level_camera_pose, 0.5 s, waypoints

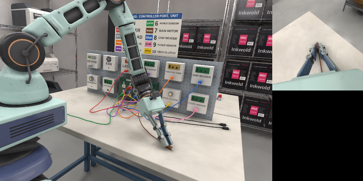R 139 344 602, 41 71 -57, -81 0 -58, 11. Base. Camera 369, 2 24 97, 100 -7 0
R535586401541571443419500442011 B500500500

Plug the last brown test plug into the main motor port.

R516566418551571451431500428000
